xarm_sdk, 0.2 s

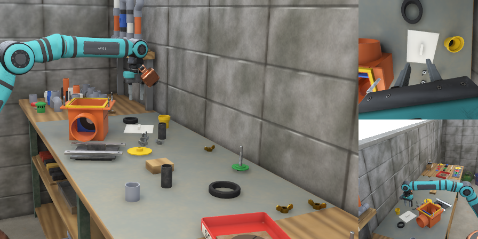R 773 488 155, -1 0 -100, 96 27 0, 40. Camera 780 -1529 547, 9 97 -24, 100 -9 2
arm.set_servo_cartesian([772.7, 487.8, 155.4, -179.7, -0.1, 105.5])
arm.set_gripper_position(312)

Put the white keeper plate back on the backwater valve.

arm.set_servo_cartesian([785.8, 491.6, 84.4, -180.2, -0.1, 89.1])
